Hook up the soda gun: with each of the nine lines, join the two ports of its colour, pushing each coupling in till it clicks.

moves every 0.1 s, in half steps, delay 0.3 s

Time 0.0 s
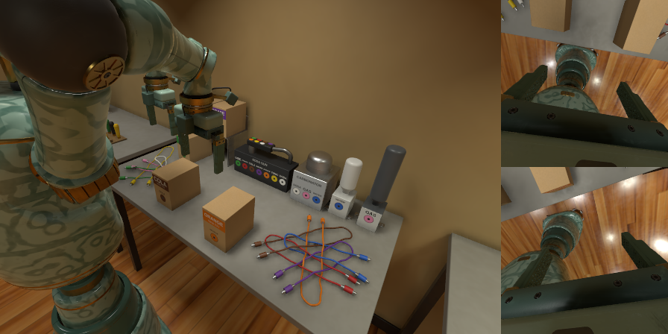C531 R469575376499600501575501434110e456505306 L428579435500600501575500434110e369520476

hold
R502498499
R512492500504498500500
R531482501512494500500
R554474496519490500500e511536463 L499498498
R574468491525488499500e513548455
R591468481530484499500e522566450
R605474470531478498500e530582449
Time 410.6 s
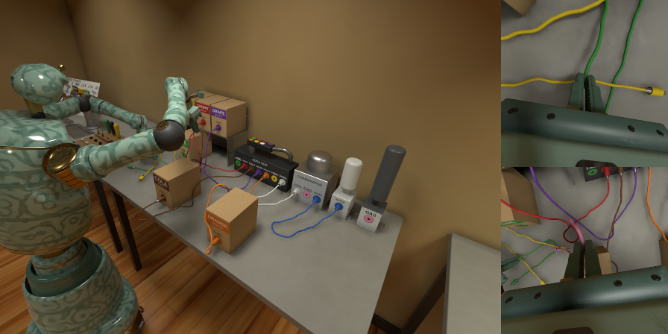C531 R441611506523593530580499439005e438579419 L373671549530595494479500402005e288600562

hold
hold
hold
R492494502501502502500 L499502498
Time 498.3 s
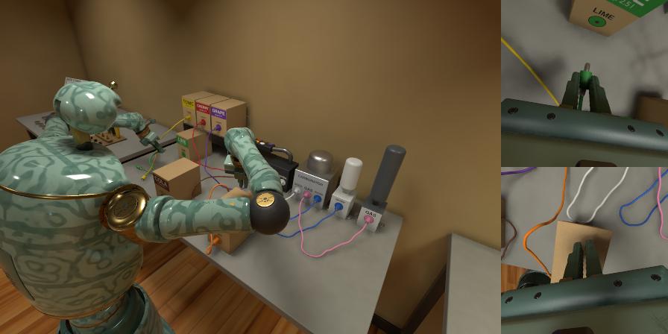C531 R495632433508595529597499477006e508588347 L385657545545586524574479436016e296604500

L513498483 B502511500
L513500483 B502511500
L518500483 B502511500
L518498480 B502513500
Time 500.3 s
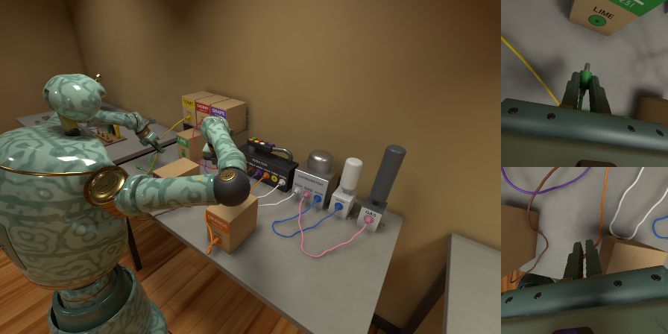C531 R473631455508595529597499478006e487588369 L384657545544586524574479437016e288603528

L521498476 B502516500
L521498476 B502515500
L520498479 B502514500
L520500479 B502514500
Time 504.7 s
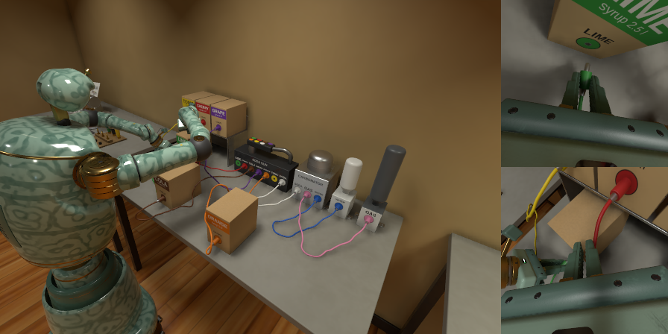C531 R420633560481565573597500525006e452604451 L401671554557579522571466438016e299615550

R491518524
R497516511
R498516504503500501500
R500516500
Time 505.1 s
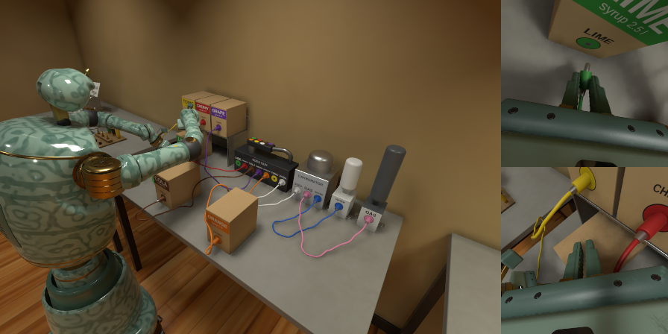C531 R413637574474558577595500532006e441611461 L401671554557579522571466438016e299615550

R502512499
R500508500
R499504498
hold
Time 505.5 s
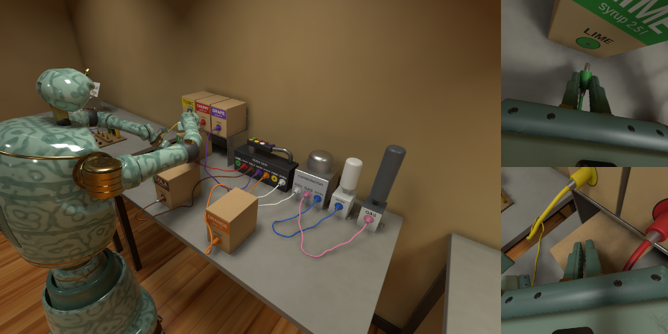C531 R413641576474557578595500532006e440613462 L401671554557579522571466438016e299615550

hold
hold
R500506500
R500512500
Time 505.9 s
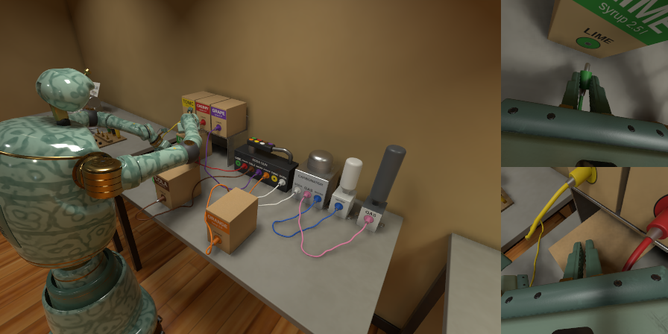C531 R413641576473557578595500532006e440614461 L401671554557579522571466438016e299615550

R499516498
hold
hold
R503516501
hold
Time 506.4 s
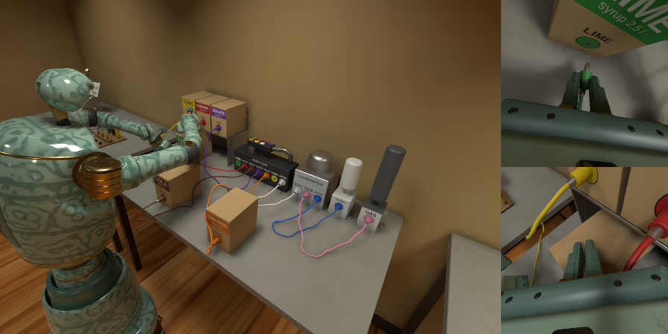C531 R413641576473556579595500532006e440614461 L400671554557579522571466438016e299615550

R503518501 L503500510
R502522499 L510502524
R502526499 L512502528
R503530501 L513500522
R503534501 L513500518
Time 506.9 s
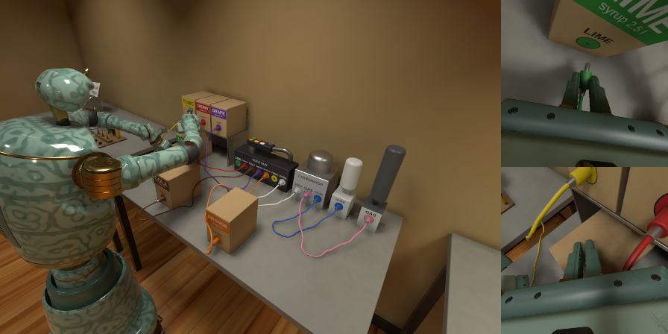C531 R413641576473555579595500532006e440615461 L401671554557579522571466438016e299615550

R503536501 L512502516
R503538501 L511502514
R503540501 L511502514
L509500511
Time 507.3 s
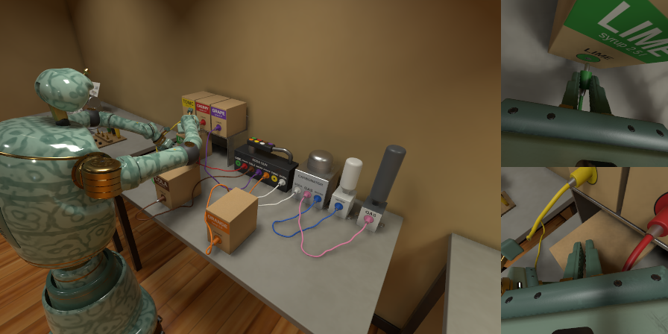C531 R413641576473554580595500532006e440615461 L403671559557579522571466438016e301616550

L507500508
R504542502
hold
hold
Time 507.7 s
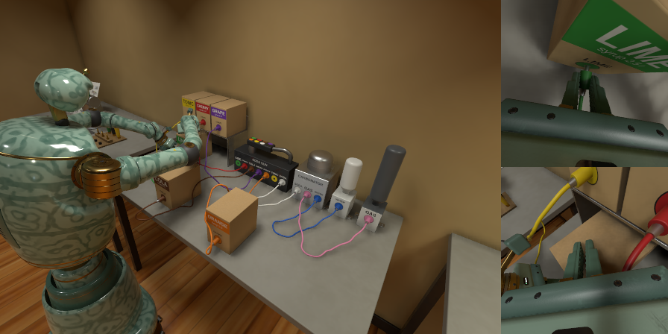C531 R413641575473553580595500532006e441616461 L405671561557579521571466438016e303616550

L510500513
L515500517e512492500
L517500520
L519500524
L521500527
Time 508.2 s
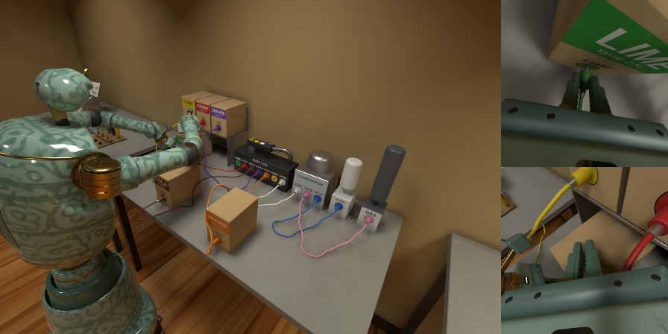C531 R413641575473553580595500532006e441616461 L405671561557579521571466438016e304616550

R505544504 L521500527
L520500525
L516498523
hold
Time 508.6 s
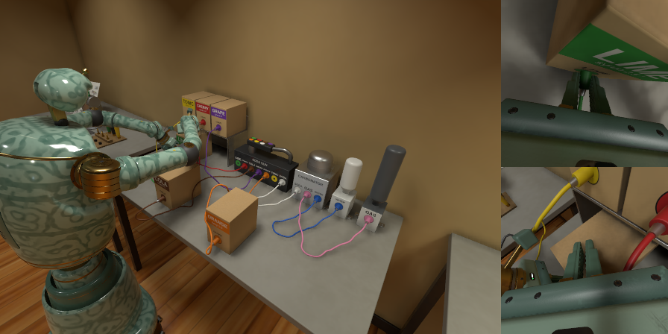C531 R412641575473553580595500532006e440616461 L407672563556580520571466438016e306615550

R505546501
hold
hold
R505546504 L505498509
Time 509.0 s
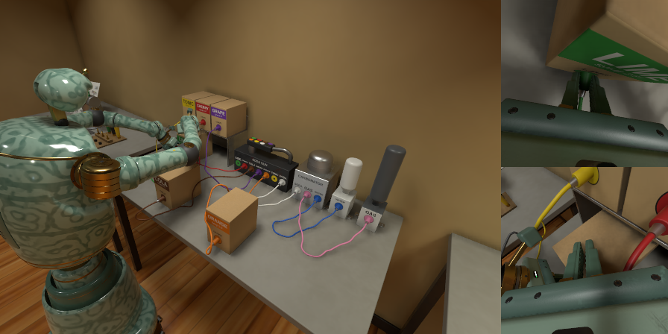C531 R412641575473553580595500532006e440616461 L408672564556580520571466438016e307615550

L498498501
L497498499
hold
R502544499
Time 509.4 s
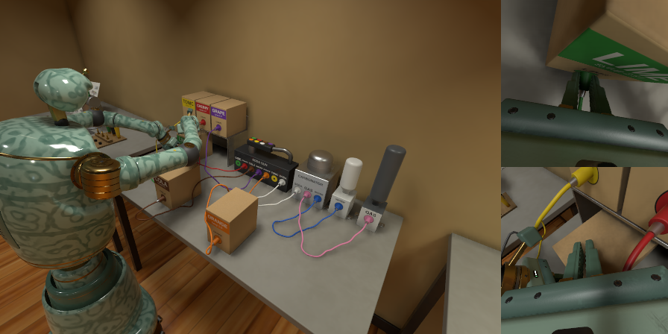C531 R413641575473553580595500532006e441616460 L408672564556580520571466438016e306615550

hold
R503544501
hold
L501502502
hold
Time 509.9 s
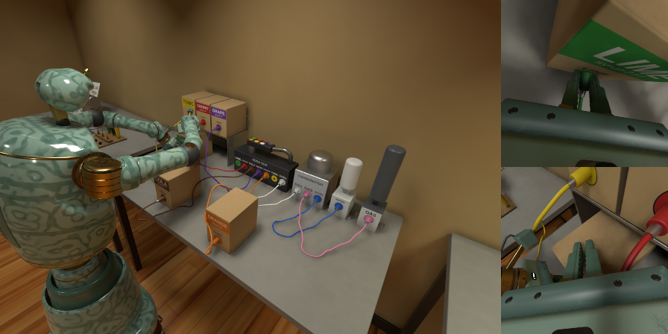C531 R413641576473553580595500532006e441616460 L408672564557579522571466438016e306615550

L499502503
hold
L502502503
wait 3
L502502503500500500512
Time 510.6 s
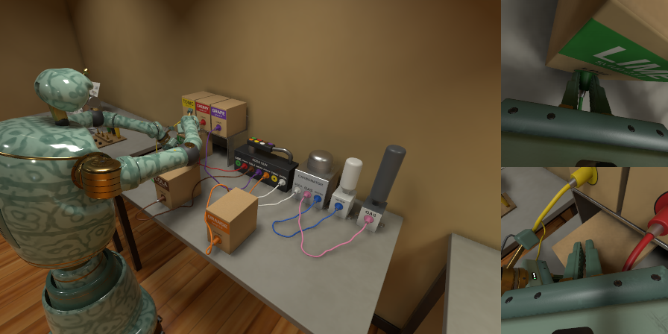C531 R413641576473553580595500532006e440616461 L408672564557579522571466438016e306615550

L501502502
L498500501
L498500501
L498502501
R503538501 L498500501
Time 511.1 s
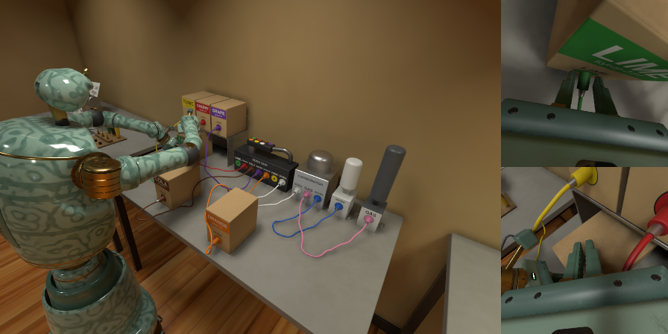C531 R413641576473553580595500532006e440616461 L408672563557579522571466438028e306615550

R504530500 L494494501
R503516498490500494500 L486482496498500501500
R505496492490500494500 L475470489
R506476483484500493500 L464458479496502505500
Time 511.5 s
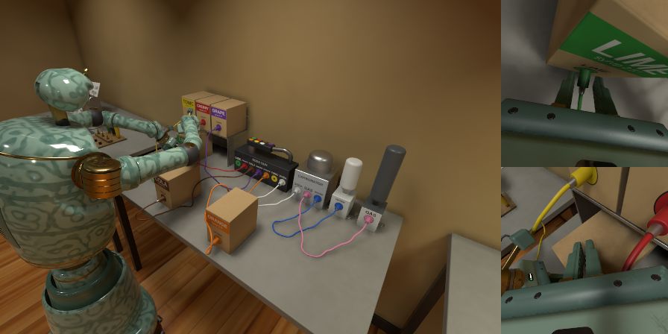C531 R413641575473554580595500532006e441616461 L407671563557579522571466438028e305615550

R508456470478500490500 L453446467492504507500
R509458453467498487500 L444446461490512511500
R512470437453498484500 L445454458490522515500
R514480426444500480500 L454470458494534517500
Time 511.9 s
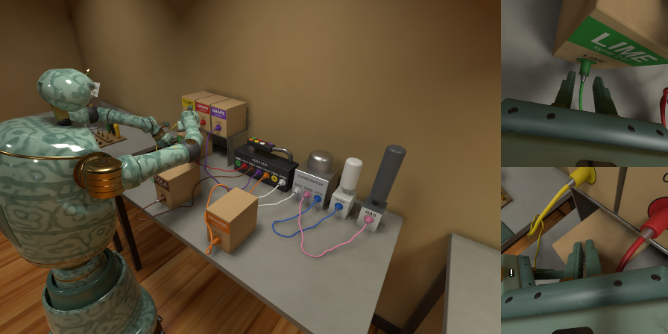C531 R414638573475561575595500532006e441612461 L400663560556581519571466438028e299611551

R515484419438500478500 L462482460500548519500
R516484414442498481500 L469494463507560519500
R517484411450498483500 L473502467511568519500
R518488405464498486500e519460477 L476506468513570518500
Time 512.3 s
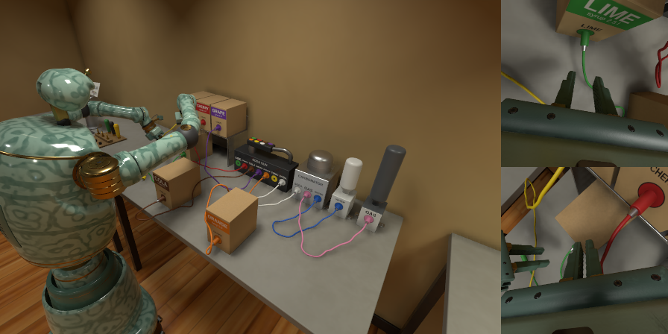C531 R417632559484586548594499533006e440598462 L389654551549587506561470426028e291604551

R518490401477498493500 L477506469515568514500
R519494398486498496500 L477506469516568511500
R518496397493496500506 L478506471518568510500
R516498405501496502500 L476504472516570507500
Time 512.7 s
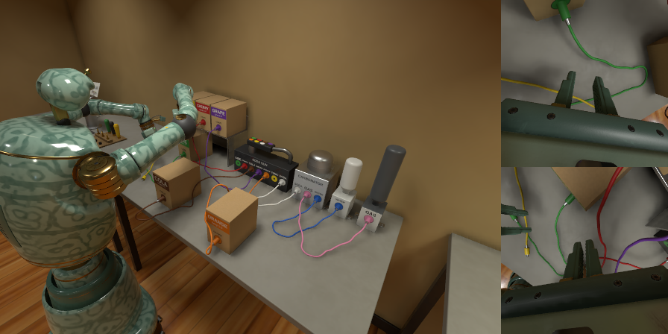C531 R420629540494598519594499535006e439588461 L383655544536593492520484403028e291602551

R513498416508498505510 L477504469513570502500
R508498435514498508500 L477504469508568498500
R503498459519498509507 L477504469502568496500
R501500478519498509500 L477504469498570497500
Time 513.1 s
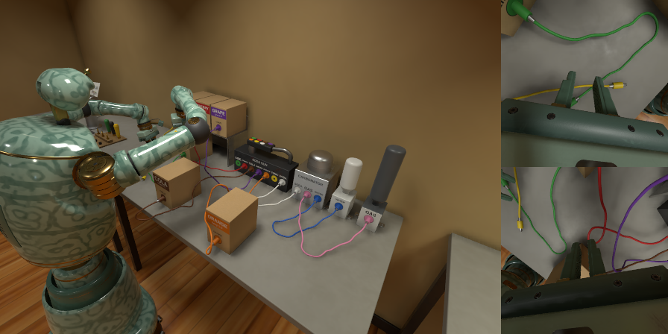C531 R424628519494598518593499537022e453585445 L378656538526596488469497405028e293603551

R499500494517500509500 L476504468495570496500e500508500
R497500499511500507500 L476504468495570496500
L474502469496570498500
L475502470495566499500
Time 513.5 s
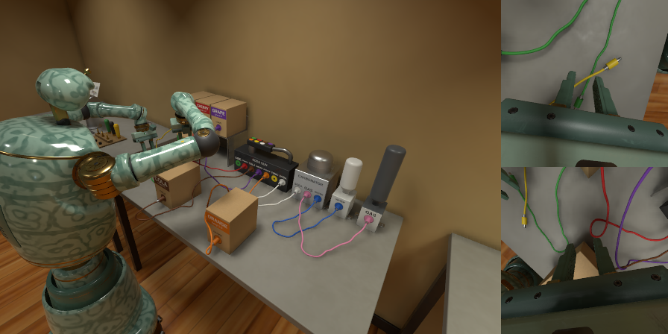C531 R425627512488594532593499538029e463589431 L373656531519596478425500434028e291606551

L480502475495556499500
L484502481497544499500
R500500500 L488500488498528501500
L493500492498516501500
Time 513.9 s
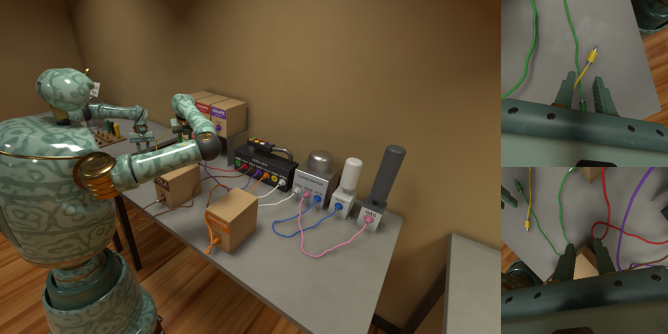C531 R425627512486593535593500538029e465591429 L368657525507594468402500479028e292608551

hold
hold
hold
L500508500495498499500
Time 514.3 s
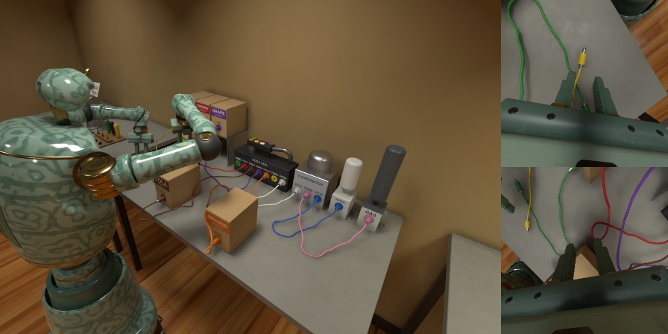C531 R425627512486593535593500538029e465591429 L366657522500594466400500498028e294609551

L502520499490498499500
L502538496483500499500
L504550491478500499500
L504556484481500500500
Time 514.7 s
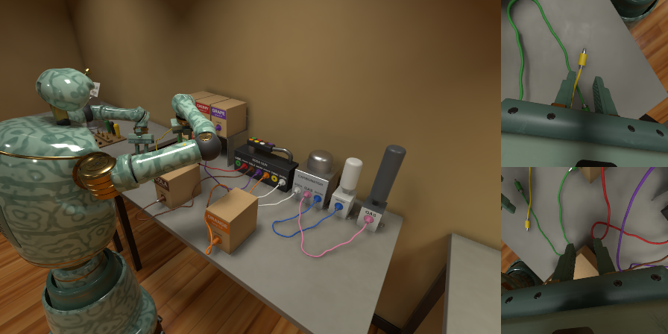C531 R425627512486593535593500538029e465591429 L366659523501593463400500498028e294610551

L504558479486500499500
L502550476
L499542475
L499532479
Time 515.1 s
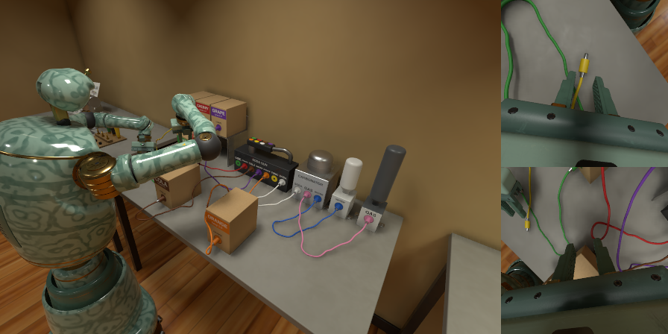C531 R425627512486593535593500538029e465591429 L367670520501587450400500498028e295618550

L500524484
L500516488
L499510491
L498504497
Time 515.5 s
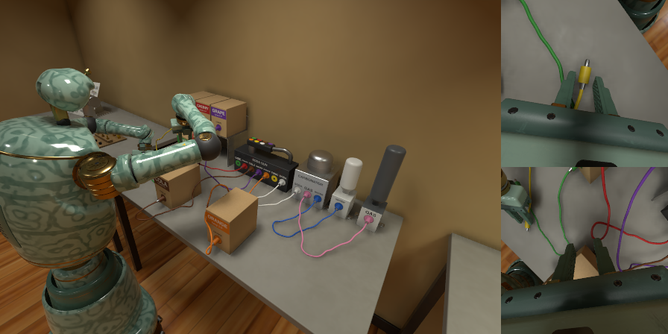C531 R425627512486593535593500538029e465591429 L367679516501586449400500498028e295625548

hold
hold
L500500500500500500472
hold
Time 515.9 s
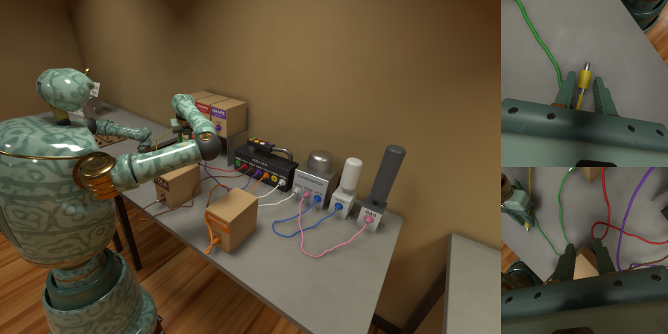C531 R425627512486593535593500538029e465591429 L367681514501586449400500498028e295626548

hold
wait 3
L500488500
L500474500
L499456503
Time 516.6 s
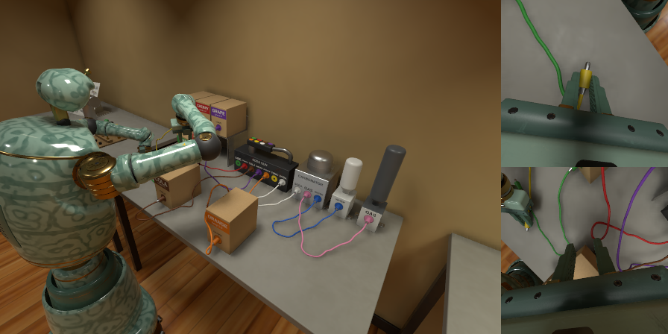C531 R425627512486593535593500538029e465591429 L367681514501586449400500498016e295627548

L499440505501498502500
L492428514503492501500
R497500499 L486426524504484500500
R486500504500498500500 L477426539505476501500
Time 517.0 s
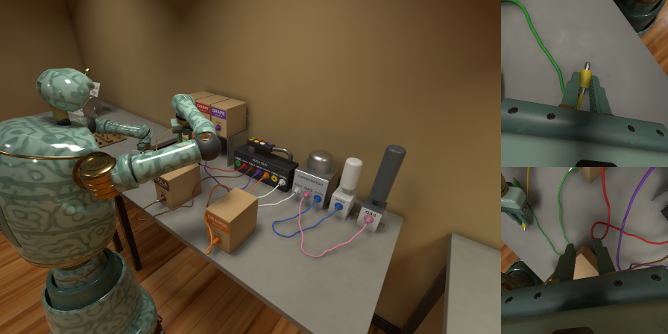C531 R425627512486593535593500538029e465591429 L367676515501586449400500498016e295624549

R471502510 L469426553506468503500
R449506521500496500500 L466426557506466503500
R431508529500492500500 L465426558509464504500
R419510536500492500500 L463430564509460504500
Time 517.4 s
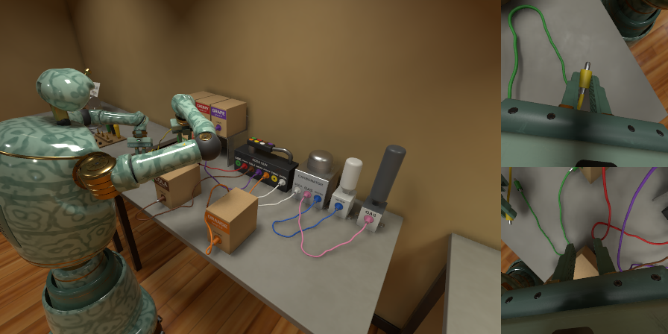C531 R424627512486593535592500538029e464591430 L364660520507588453401500486016e289614550

R411510539502492499500 L464432565508456505500
R411510539502490499500 L465436570505452504500
R413512538500490500500 L465438574505448504500
R416520536500492500500 L466442576505446504500
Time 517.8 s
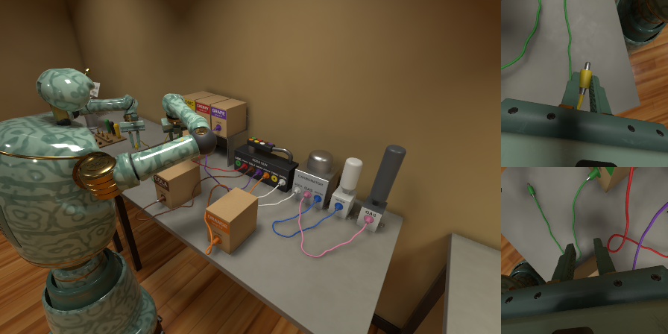C531 R410629518484593533590500543029e458591440 L357644534518591462409500458016e276604548

R418530535500492500500 L465442579506444506500
R423546531500494500500 L465444574504448507500
R431558529500494500500 L470450567503452505500
R434566530499494498500 L478464550502464503500
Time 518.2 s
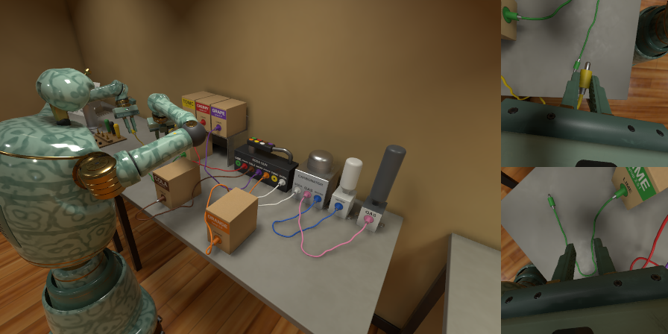C531 R391633527482593532587500549029e447591454 L349630550528592474432500427016e267598545

R436568529499494498500 L484476532504476502500
R438566525 L492486514
R443560522500496500500 L498494504e499490498
R459544517499496498500 L500498500500500500500
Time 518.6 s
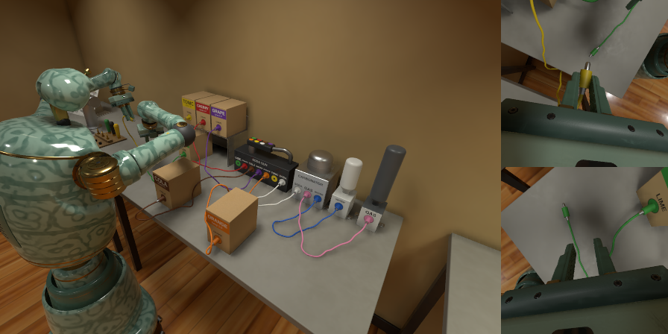C531 R374645534481594530585500553029e435597465 L343620564532594486462499408016e264594543

R475528513 L499500498
R487514505 L501500497
hold
hold
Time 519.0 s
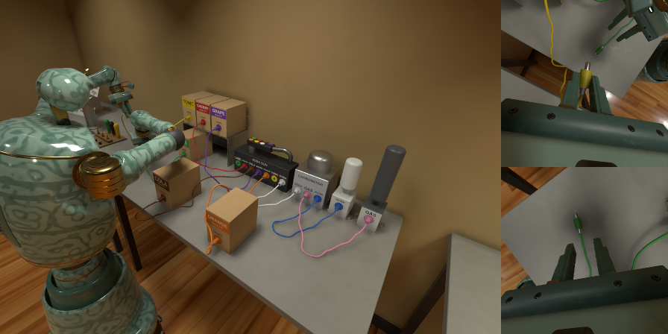C531 R362657539481594528583500556029e424605471 L342618566532594488466500406016e264592543

hold
hold
Re502478499
Re500456500
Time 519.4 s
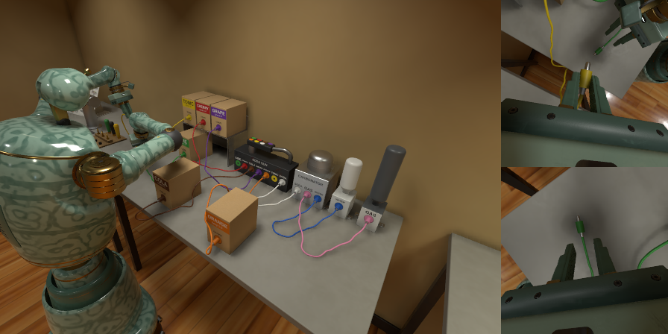C531 R361659540481594528583500556029e422606472 L342618566532594488466500406016e264592543

Re494450501
Re491456501
R502496499
hold
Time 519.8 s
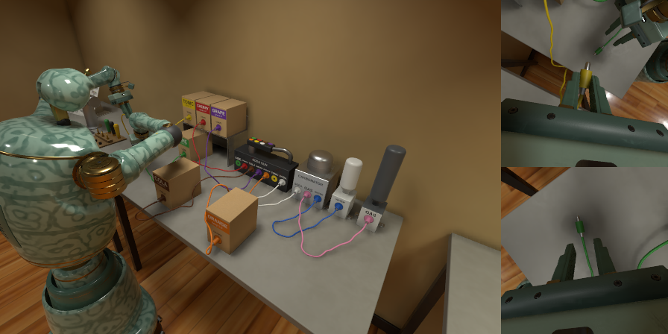C531 R361659540481594528583500556029e422601472 L342618566532594488466500406016e264592543

hold
hold
hold
R497508499506500503500
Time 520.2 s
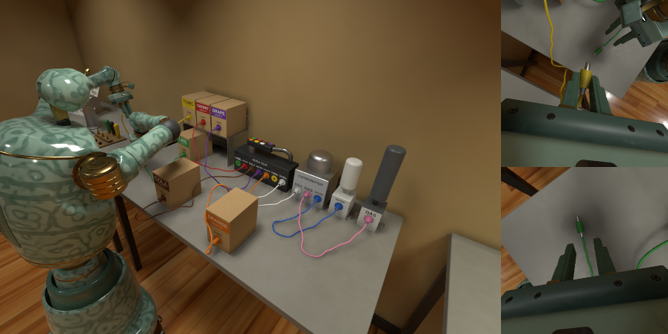C531 R361659540481594528583500556029e421596472 L342618566532594488466500406016e264592543

R496520498511500507500
R492536498516502511500
R487550498523502515500e527534491
R484556505522500513500
R484556512515500510500
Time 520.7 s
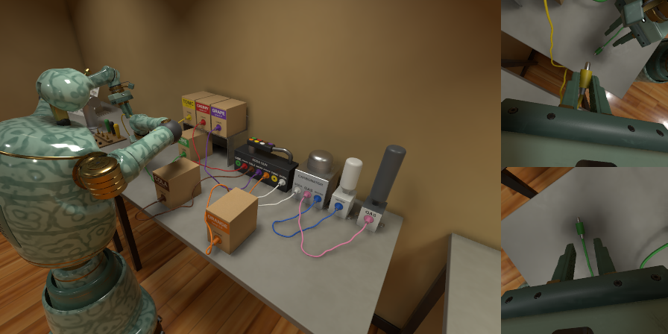C531 R360661540479592532583500556029e423597471 L342618566532594488466500406016e264592543

R482550517
R483542519
R487534517
R491524512
